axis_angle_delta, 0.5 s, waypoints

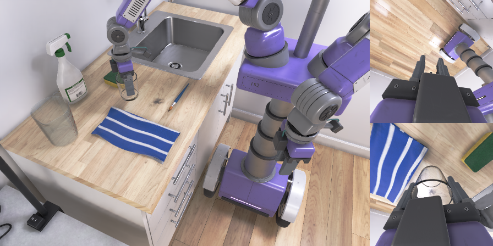R 307 -566 106, 0 0 -100, -72 -70 0, 81. L 488 31 181, 0 0 -100, -91 -41 0, 32. Camera 951 -49 766, -62 -27 -74, -41 91 1

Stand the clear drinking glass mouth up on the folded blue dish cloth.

right position: 11.2 0.4 -1.9; rotation: -0.04 -0.07 1.00 5.1; gripper: 6.8
left position: 0.0 0.0 0.0
